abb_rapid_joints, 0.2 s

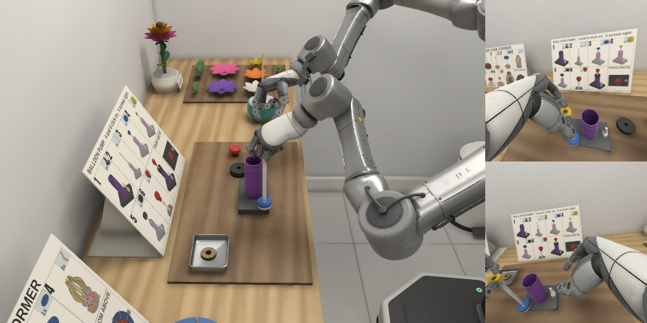R joints 73 64 -95 114 15 -32 139, 677 -113 208, 12 66 -75, 98 -18 -1, 16, tips 15 28 134, 17 73 135, 7 47 80, -11 43 72. L joints 53 33 -57 114 20 -98 116, 667 55 201, 23 -33 -91, -82 -57 0, 9, tips 17 -33 122, 19 -68 123, 7 -48 68, -11 -47 60. Torso joints 722. Base. Camera 569 1084 906, 12 -81 -58, -99 -14 -2
T_ROB_R: MoveAbsJ [72.7,64.2,-95.2,113.9,14.8,-31.7,139.2], vmax, fine, tool0;
T_ROB_R: g_MoveTo 16.0;
T_ROB_R: Set_thumb [14.8,28.0,134.4];
T_ROB_R: Set_index [16.7,73.4,135.3];
T_ROB_R: Set_middle [6.7,47.2,80.4];
T_ROB_R: Set_ring [-10.6,43.0,71.7];
T_ROB_L: MoveAbsJ [52.6,32.6,-57.3,114.5,20.4,-98.5,115.7], vmax, fine, tool0;
T_ROB_L: g_MoveTo 8.8;
T_ROB_L: Set_thumb [16.8,-33.1,122.1];
T_ROB_L: Set_index [18.7,-68.0,123.2];
T_ROB_L: Set_middle [7.0,-48.4,67.6];
T_ROB_L: Set_ring [-10.6,-46.7,60.4];
Set_torso [721.7];
Set_base [0.0,0.0,0.0];

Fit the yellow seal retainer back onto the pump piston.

T_ROB_R: g_MoveTo 16.3;
T_ROB_R: Set_thumb [14.9,27.6,134.6];
T_ROB_R: Set_index [16.7,73.6,135.1];
T_ROB_R: Set_middle [6.6,47.2,80.4];
T_ROB_R: Set_ring [-10.6,43.0,71.8];
T_ROB_L: MoveAbsJ [51.6,32.4,-58.0,113.8,19.2,-97.4,115.8], vmax, fine, tool0;
T_ROB_L: g_MoveTo 0.0;
T_ROB_L: Set_thumb [17.6,-43.5,118.8];
T_ROB_L: Set_index [20.1,-57.7,118.5];
T_ROB_L: Set_middle [7.0,-48.4,67.5];
T_ROB_L: Set_ring [-10.6,-46.8,60.4];
Set_base [0.0,-0.1,0.0];
